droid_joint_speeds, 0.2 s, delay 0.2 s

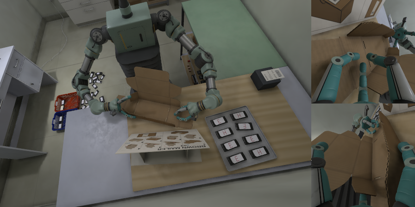R joints 37 47 -45 97 -60 63 -97, 478 -96 936, 5 99 -9, -1 -9 -100, 142, tips 0 -92 141, 80 46 140, -80 46 141. L joints 65 36 -61 52 -84 97 -116, 602 173 887, -4 -86 -50, -2 -50 87, 20, tips 0 18 147, 16 -9 147, -16 -9 146. Torso joints 326. Base. Camera 926 90 1785, -44 -4 -90, 17 98 -13

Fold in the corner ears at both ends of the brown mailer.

[0.00, 0.00, 0.00, 0.00, 0.00, 0.00, 0.00, 0.00, 0.000, 0.052, 0.021, 0.010, 0.007, -0.004, 0.000, 0.000, 0.000, 0.10, -0.12, -0.13, 0.08, -0.09, 0.10, 0.00, 0.66, 0.000, 0.074, 0.000, 0.064, -0.041, 0.000, -0.064, -0.036, 0.000, 0.000, 0.000, 0.000, 0.00]
